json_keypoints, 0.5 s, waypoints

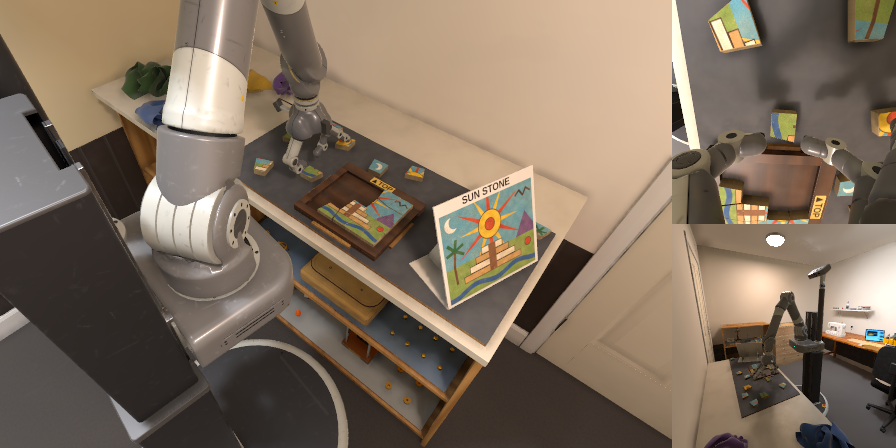R 468 265 866, 5 1 -100, 98 19 5, 38, tips 0 -32 158, 30 124 157, 0 30 160, -30 125 157. Base. Camera -64 -411 1570, 46 49 -74, 75 -66 3
{"arm": {"points": [462.2, 263.5, 985.9, 439.1, 259.4, 864.7, 496.4, 270.5, 867.4], "thumb": [0.0, -32.2, 157.7], "index": [30.3, 124.4, 156.7], "middle": [0.0, 29.6, 159.8], "ring": [-30.3, 124.8, 156.9]}, "base": [0.0, 0.0, 0.000]}

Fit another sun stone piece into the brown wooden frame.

{"arm": {"points": [461.9, 262.4, 947.0, 443.8, 259.1, 826.1, 490.5, 268.1, 828.2], "thumb": [0.0, -26.8, 157.6], "index": [30.3, 125.4, 156.7], "middle": [0.0, 23.4, 160.0], "ring": [-30.3, 124.8, 156.0]}, "base": [-0.1, 0.0, 0.000]}
